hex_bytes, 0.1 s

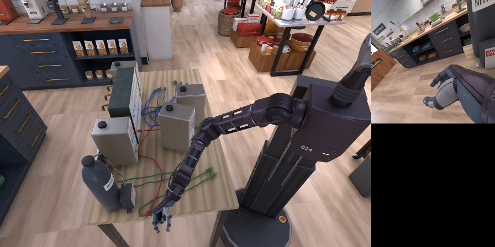R -91 836 253, 14 42 -90, -97 24 -4, 16, tips 12 20 105, 13 59 106, 6 37 62, -8 34 55, -18 33 50. Base. Camera 1830, 0 71 70, 100 0 0

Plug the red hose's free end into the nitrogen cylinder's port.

70B8E077C6D6741809CCF800800800800800800800800800800800800800800800800800800
